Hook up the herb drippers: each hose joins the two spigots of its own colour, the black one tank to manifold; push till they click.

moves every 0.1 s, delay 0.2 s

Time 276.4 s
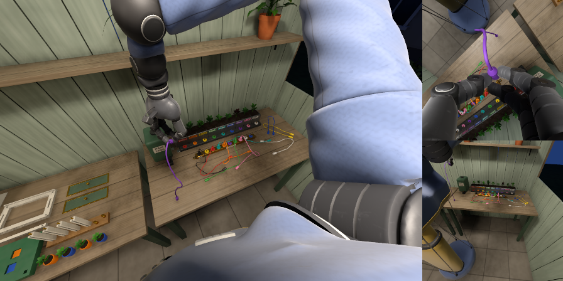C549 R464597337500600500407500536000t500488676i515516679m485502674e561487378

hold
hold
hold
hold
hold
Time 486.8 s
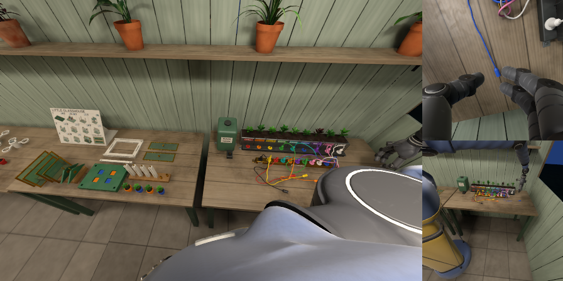C549 R750679363500600500541500591026t500475676i515524678m485523678e688544282

R498500500
hold
hold
R500503499
R503508498500500499500
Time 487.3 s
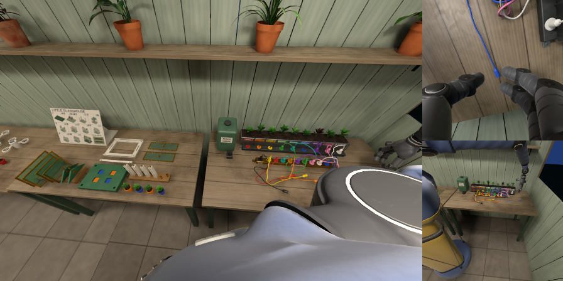C549 R750679363500600500541500591026t500475676i515524678m485523678e688544283

R504511498500500494500
R503512498501499487500
R502514498502498479500
R503515497502498472500
R503517497502497468500e500503503
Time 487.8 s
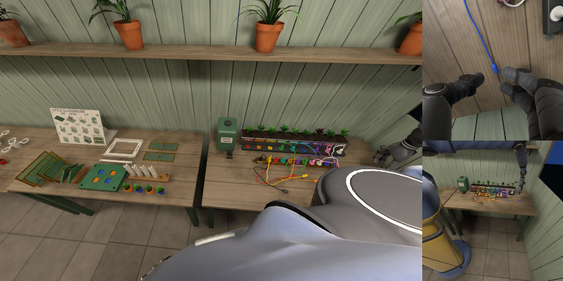C549 R753687363518598501539492592026t500475676i515524678m485523678e688543279

R503519499501497466500e497509518
R503519499501498468500
R503518500501498470500
R503515499501498475500
R502512499501498481500
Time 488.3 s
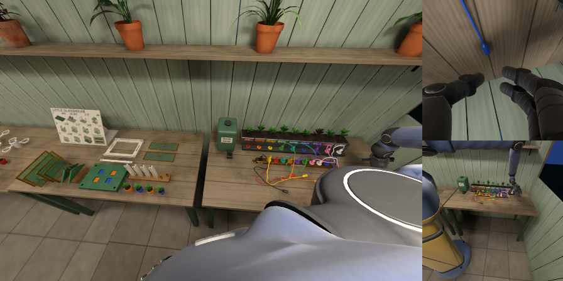C549 R757697362569572505524471593026t500475676i515524678m485523678e687547288

R505512497500499488500
R507515498
R506514498
R504510498500500499500
R502505499
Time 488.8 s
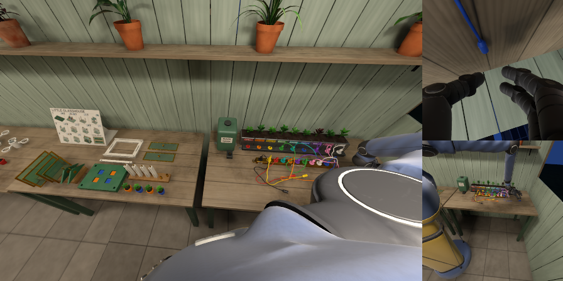C549 R761705362581558507516466593026t500475676i515524678m485523678e683554302

hold
R499498498
hold
hold
hold
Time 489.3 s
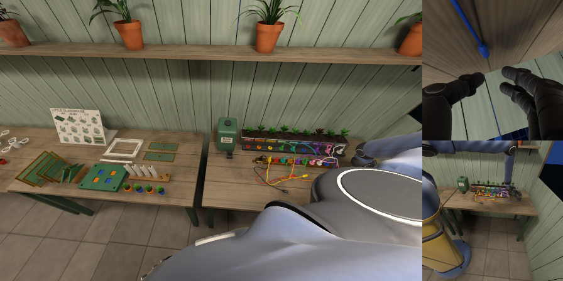C549 R762707362582557507516466593026t500475676i515524678m485523678e682555304

hold
R500498498
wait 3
R499502499
R499507499
R499514499
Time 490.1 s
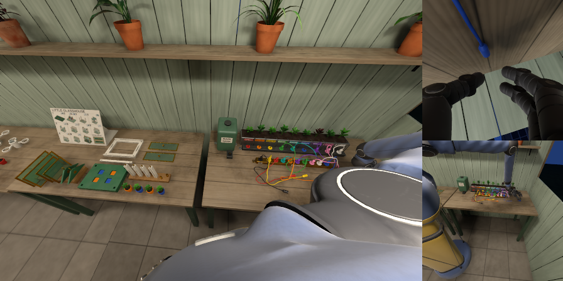C549 R762707362582557507516466593026t500475676i515524678m485523678e682556305

R500518499
R500519499
R499516499t500502500i500498500m500498500
R499511498t500505499i500497500m500496499
R499506498t500502500i500498500m500499500
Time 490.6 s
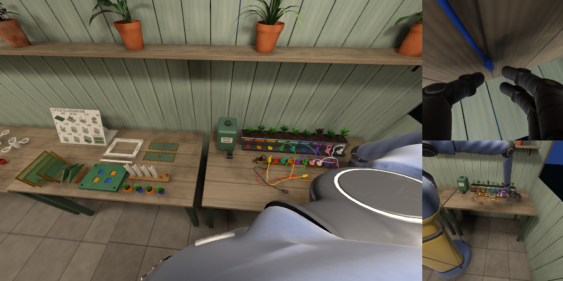C549 R762717362582557507516466593026t500475676i515524678m485523678e677562314

R499503499t500504499i500496499m500495499
R499502500501500501500t500512495i500489496m500488496
Rt500522490i500482493m500480492
Rt500524488i500480492m500479491
Rt500519491i500480492m500486494
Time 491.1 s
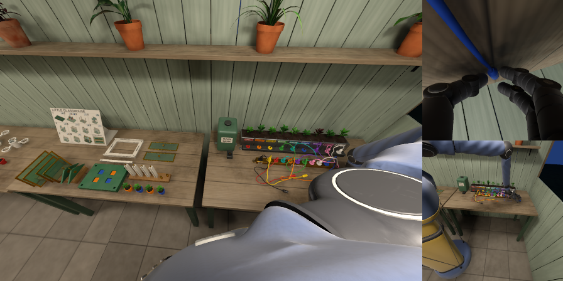C549 R762720361582557506516466593008t500486673i515518676m485514676e677564317

Ri500478492
Ri500477491m500494498
Rt500516492
Ri500476491
hold
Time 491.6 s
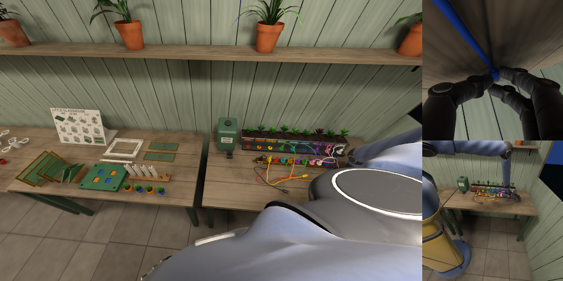C549 R762720361582557507516466593000t500490672i515518676m485502671e677564316

R498500500
Rt500518492i500476490m500493498
R498500501
R497500501
Rt500519491i500474489m500492496
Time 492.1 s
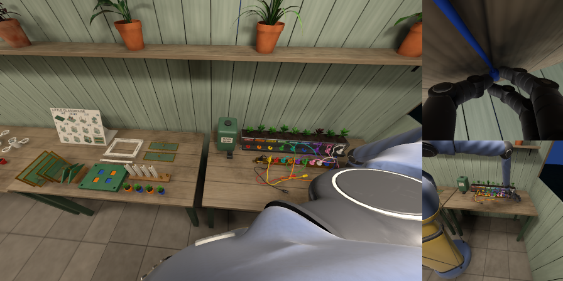C549 R762719361582557507516466593000t500490672i515518677m485501672e677564316

R497500500
hold
R497498500t500519490i500472488m500491496
R497495500
R498491500
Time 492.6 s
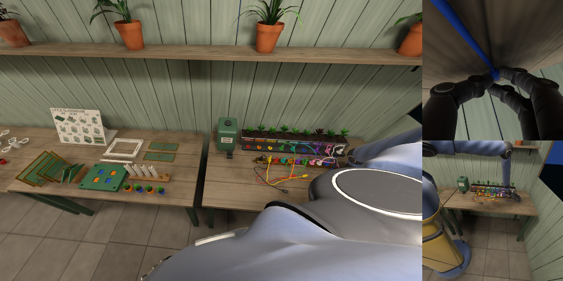C549 R761719361582557507516466593000t500491673i515518678m485501673e677564316

R500487498t500518491i500473488m500492496
R499487498t500513494i500477490m500496498
R499489498t500507497i500481493m500501500
R500493498t500505498i500484494m500503501
hold
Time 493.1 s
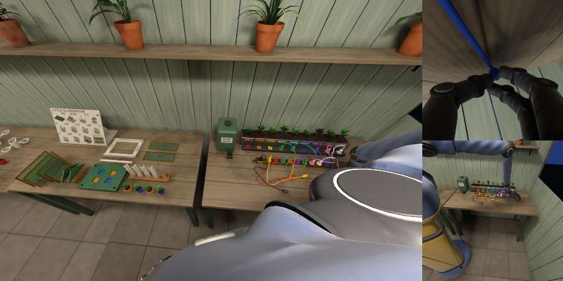C549 R761715361582558507516466593000t500490674i515517678m485502673e679560311

hold
R502491497
R505482494
R509470490e507485485
R510461489
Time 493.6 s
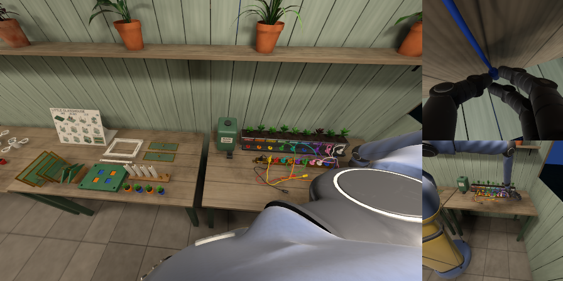C549 R762711360582558506516466593000t500488674i515517678m485504674e681557307

R504458488t500509497i500484494m500498500
R493460491500500500500t500512495i500481492m500496499
R480468495498499500500t500515493i500479491m500494497
R470478499496496500500t500517491i500477489m500493496
R465487502488488501500t500520490i500474488m500492495
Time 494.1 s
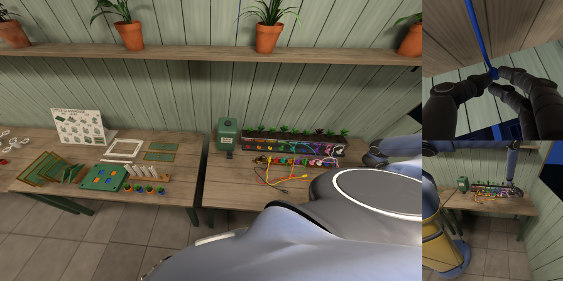C549 R761691357581558507516467593000t500489675i515517678m485502674e686544291

R464493503479479502500t500522489i500472487m500490495
R467495504474473502500
R471495503473469502500i500471486
R472496504473467501500m500490495
R472495504473466500500
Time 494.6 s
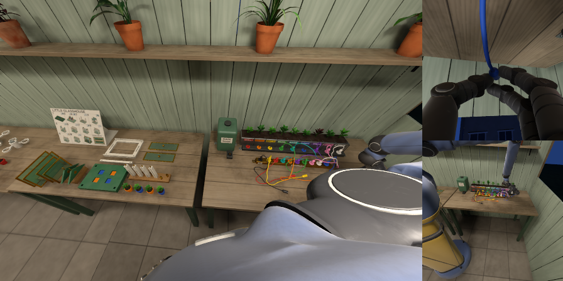C549 R743687358575564516476505597000t500490674i515517678m485500673e687534285

R472496505474465498500
R473495505475465497500
R473495505476464496500e496486501
R473496505477463496500
R473495506478463495500
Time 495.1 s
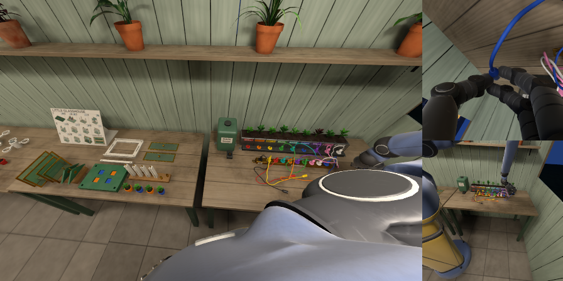C549 R728685362564571529426546549000t500490674i515517678m485500673e685522284

R473495506479463493500
R474495507481462492500
R475495508482462491500
R474495508483461490500e496492507
R475496510484460489500
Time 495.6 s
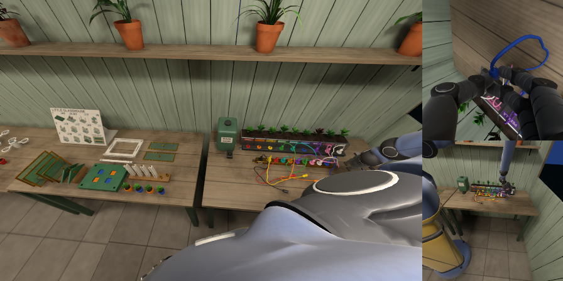C549 R713683366550577541428563471000t500490674i515517678m485500673e681512287

R475496511485459488500
R476496512487459487500
R476495515488459486500
R477496516490459485500
R478496517491458484500e498503510
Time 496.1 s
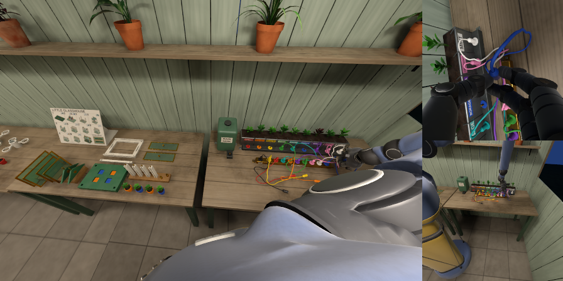C549 R699681374533579551489557419000t500490674i515517678m485500673e678506292

R480497518493459483500
R481497519495459482500i500470485
R480498521496459482500
R480498524497460482500
R479498526499466484500
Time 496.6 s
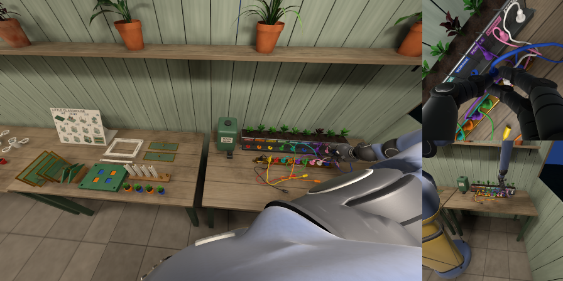C549 R687680385515578561567537436000t500490674i515517678m485500673e676506299

R481498526500477488500
R484498522500487493500
R488497515t500517492i500473487m500494497
R492497509501499500500t500512495i500477490m500498499
Rt500506498i500481492m500502501
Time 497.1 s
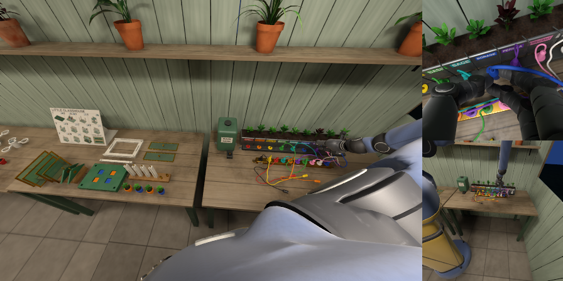C549 R677680398506577564592520467000t500490674i515517678m485500673e675510303

Rt500509496i500486496
hold
hold
R499498499
hold
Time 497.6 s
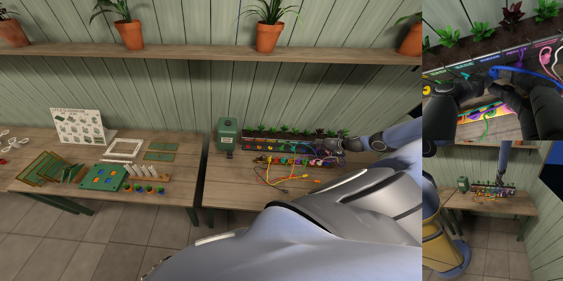C549 R677680399505576564592521467000t500489675i515518679m485502674e676510303

R499499501
R499500506
R498503514
R498506522
R498511523
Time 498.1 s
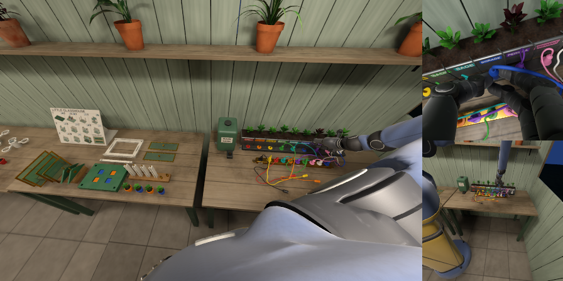C549 R676681403505576564592521467000t500489675i515518679m485502674e676512304

R498516518
R498521511t500513494i500482493m500497499
R498527503i500483493
R499528499t500510496i500485494m500499500
R499526498t500511495i500483494m500498500
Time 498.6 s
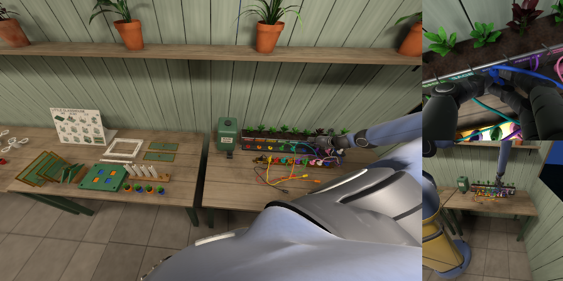C549 R676692411505577564592521467000t500490675i515518679m485502674e678526308

R500520497t500510496i500484494m500499500
R499513497
R499507498
hold
hold
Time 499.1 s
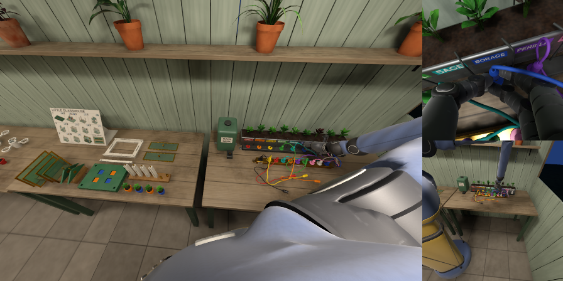C549 R675703411505576564592521467000t500490675i515518679m485502674e678535310

hold
R499501499498497498500t500513494i500481493m500496499
R498504500496495497500t500514493m500496498
R498505500
R499504499499499499500t500514493i500480492m500496498
R499504499
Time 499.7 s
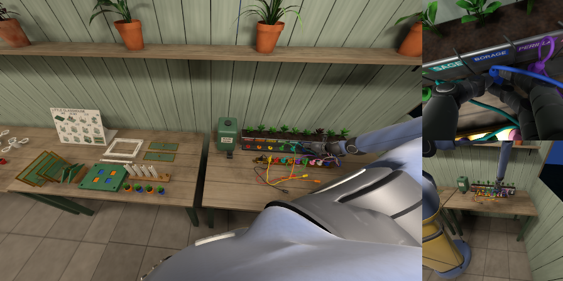C549 R675705411504578562594518471000t500490675i515518680m485501674e679537311

R499504499
R500504499
R500505499
R499508500t500518491i500477491m500493497
R499510500t500521489i500475489m500491495
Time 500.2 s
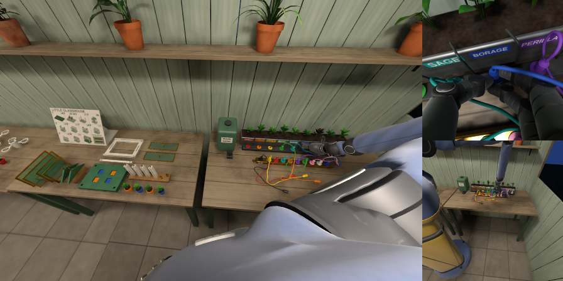C549 R675708411505578562594517471000t500490675i515518680m485501674e679539311

R499511500500500500500t500524487i500472488m500488494
R499514500t500527484i500469486m500486492
R499514500t500530482i500467484m500484491
Rt500531480i500465483m500483490
hold
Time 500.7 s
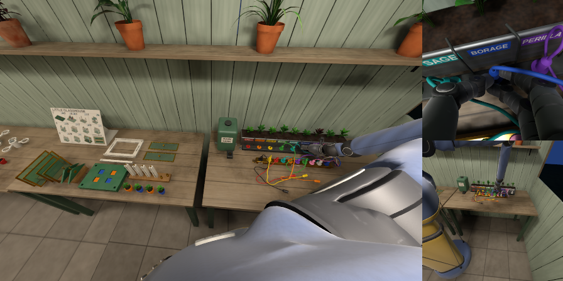C549 R676711412505578563594517471000t500491674i515517679m485500673e679543313

hold
R499505499t500527484i500469486m500487493
R499501498t500511494i500483493m500501499
R499500498t500491501i500500498m500518504
R499499498t500484503i500506499m500523505
Rt500482503i500507499
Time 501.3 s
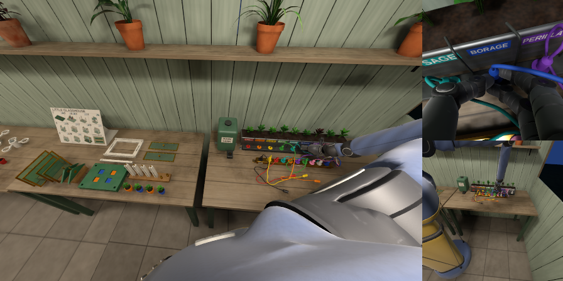C549 R676710412505578562594517471000t500491674i515517679m485501673e679542312

R499497499t500485503i500506500m500519505
Rt500490501i500503500m500518505
R499497499i500500501m500513503
R499494494i500499500m500511503
R499491488499500500500t500501500m500508502
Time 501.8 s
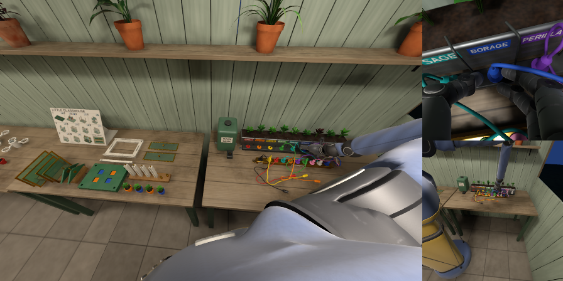C549 R675710411505579562594517471030t500470677i515524678m485521677e679541312

R498486482494500500500t500502500m500498500
R497480478488500501500t500504500m500494499e500476492
R496473475480500502500t500504500
R497467473475500502500t500504500
R498462476474500502500
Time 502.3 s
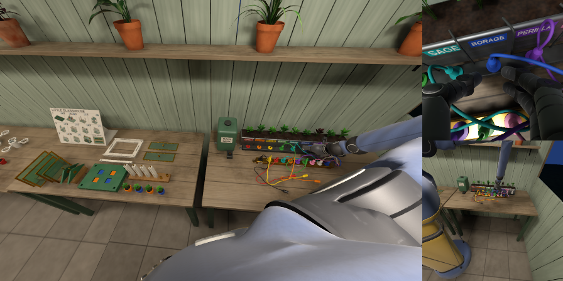C549 R674704402504586551594514469031t500472677i515523678m485526679e678527308

R498461481476500502500
R498463487480501502500
R499467494485501501500
R500471502
R501473510499500500500
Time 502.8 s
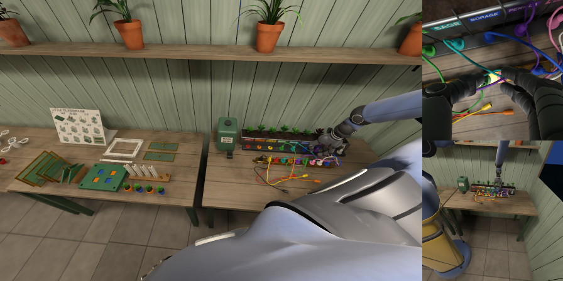C549 R673685391501599513594504465026t500475677i515523678m485524678e675514308

R502475522504500500500
R502477533506500500500
R502482536507500500500
R503488532506500499500
R502492523
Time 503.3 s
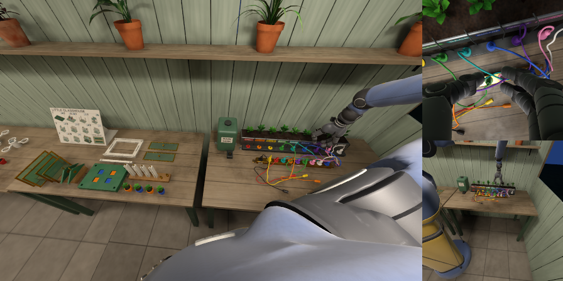C549 R674672403501599516594504465026t500475677i515523678m485524678e675512307

R500494513502500500500
R500496505
hold
hold
hold
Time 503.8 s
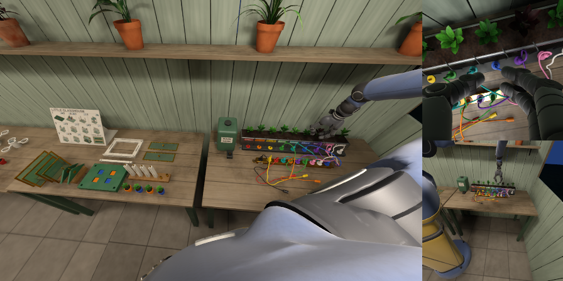C549 R675669413501598521594506466026t500475677i515523678m485524678e675514308

hold
B500506496
B501515489
B502525481
B503535474
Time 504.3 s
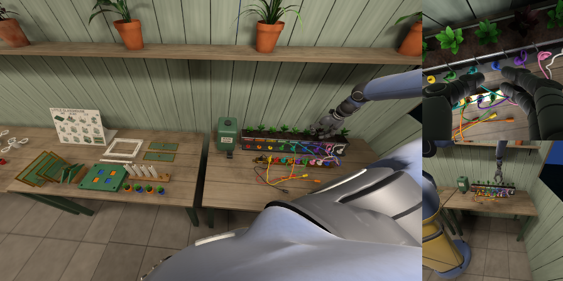C549 R675670412501598520594506466026t500475677i515523678m485524678e673514306

B504543468
B504551462
B505558457
B506562454
B506564452
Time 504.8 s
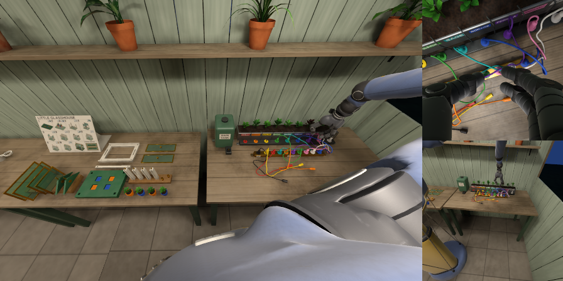C549 R674669412502598521594506466026t500475677i515523678m485524678e672514304

B506566451
B506565451
B506563452
B506559456
B505553460
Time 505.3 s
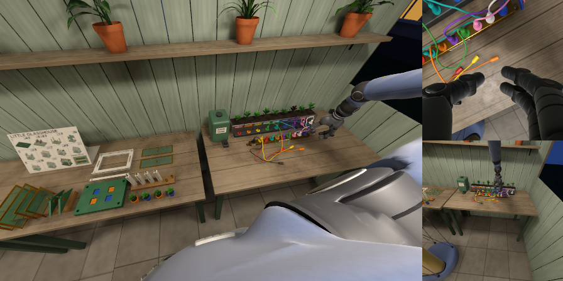C549 R675669413502598521594506466026t500475677i515523678m485524678e673514304

B504546465
B503538472
B502529479
B501518486
B500508493
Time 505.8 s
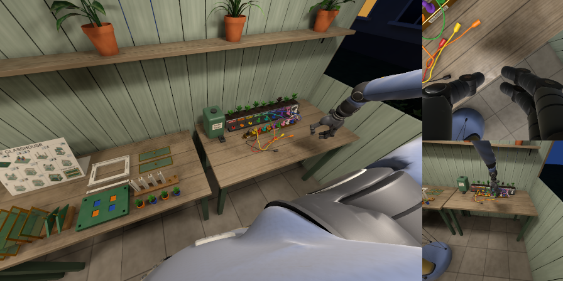C549 R676669413502598521594506466026t500475677i515523678m485524678e675515308

hold
hold
hold
hold
hold
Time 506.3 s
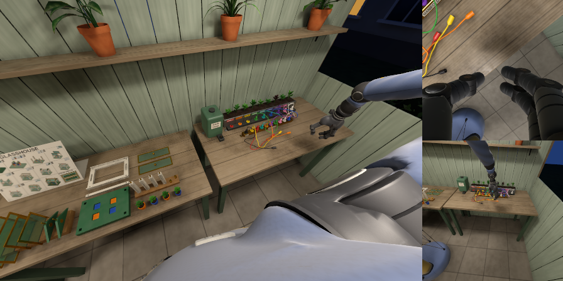C549 R675670413501598521594506466026t500475677i515523678m485524678e674515308

hold
hold
hold
R497501505
R493502511501502500500
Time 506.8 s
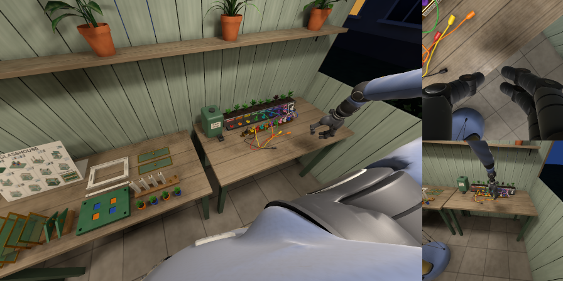C549 R675669413502598521594506466026t500475677i515523678m485524678e675514308

R490504516502510500500
R488505519503519501500
R488505519506531502500
R488505519509540504500
R488505518511544505500
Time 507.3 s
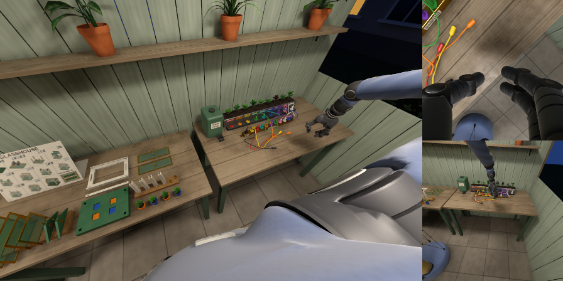C549 R671672421505597523584509447026t500475677i515523678m485524678e676525311

R489505517512544505500
R489505517513543506500
R488505518514544508500
R489505517515543509500
R489506517517542509500
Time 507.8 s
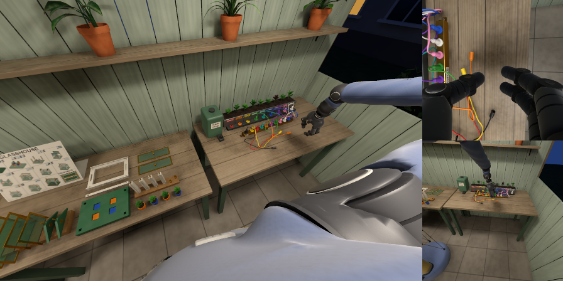C549 R666675432518592534516531406026t500475677i515523678m485524678e678540314

R489506517518541509500
R489506516519541511500
R489506516521540512500
R489508516522539512500
R489510516522538513500
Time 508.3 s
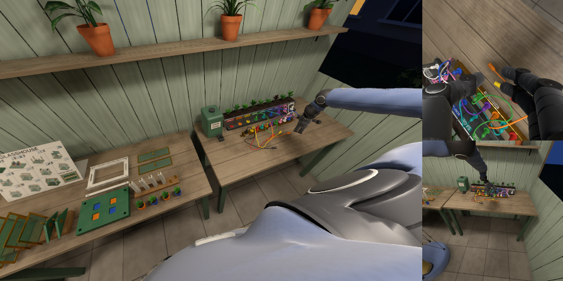C549 R660679442530585543440552439026t500475677i515523678m485524678e676554318

R490510516523537514500
R491511515525537515500
R491512514526536515500
R491513512527534516500
R491514512528532517500
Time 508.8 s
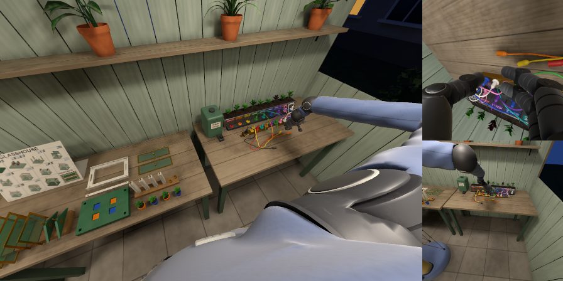C549 R656686452543574551410539519026t500475677i515523678m485524678e672572322

R492515512529531517500
R492516511529530517500
R492519510526525515500
R493521510522519512500e487533503
R493522509514511507500
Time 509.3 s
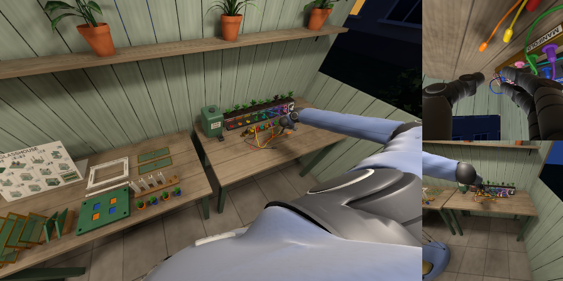C549 R652695460553562557436485575026t500475677i515523678m485524678e667592324

R494520509506504503500
R495516507
R496511504501499500500
R498504501
hold
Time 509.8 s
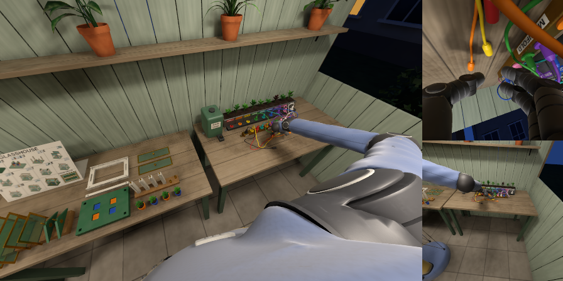C549 R649706465556558559450467580026t500475677i515523678m485524678e661602326

hold
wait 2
R500498499
hold
R500497498
R500497498
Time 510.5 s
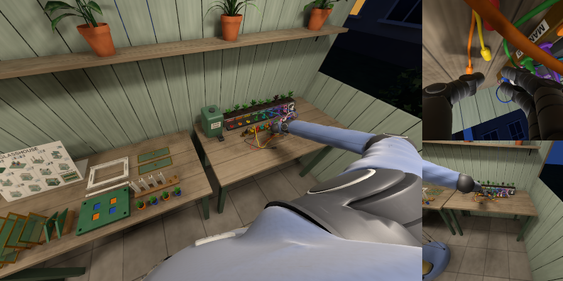C549 R649707466556558560450466580026t500475677i515523678m485524678e661602326

hold
hold
R499501499500501500500
R499505500
R499512500500501500500
R499516500501502500500
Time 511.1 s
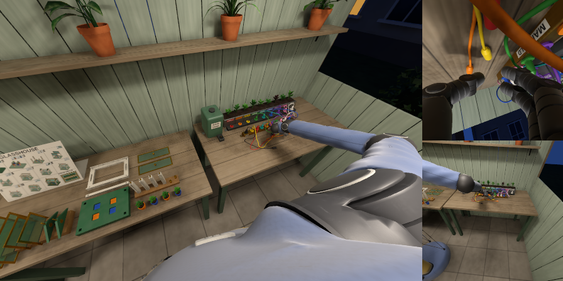C549 R649708466556558559450466580026t500475677i515523678m485524678e661604326

R499516500501502500500
R499514499t500501500m500499500
R499509498t500505499i500497500m500496499
R500504498t500502500i500498500m500498500
R499504499t500508497i500494498m500493498
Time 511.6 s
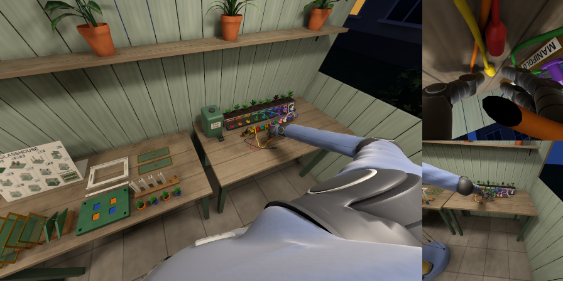C549 R649717466558557558452466581025t500476677i515523678m485524678e657609327

Rt500518493i500486495m500485495
Rt500527487i500479491m500478491
Rt500496503i500503502m500499502
R499500499t500490504i500505502m500504504
R499500498500500500500m500506505
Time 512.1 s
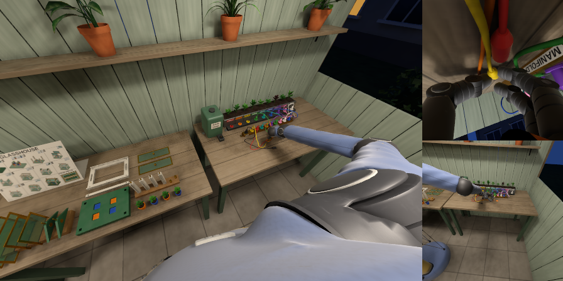C549 R649718467558557558452466581000t500490672i515517676m485506672e657610328

Rm500499502
Ri500502501m500496501
Rm500496500
Rm500494500
Rm500494500
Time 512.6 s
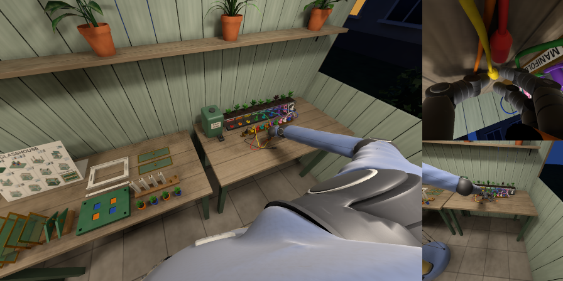C549 R649718466558557558452466581009t500484674i515521678m485510678e657610328

Rm500495500
Rt500505499i500492498m500494497
Rt500516494i500483494m500487492
Rt500526487i500476490m500480488
Ri500476490
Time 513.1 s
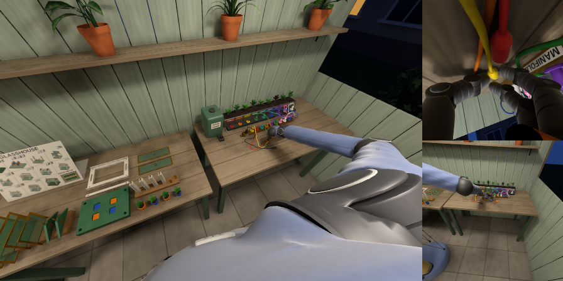C549 R649718466558557558452466581003t500486674i515520678m485502677e657610328

Rt500520489m500483491
hold
hold
hold
hold
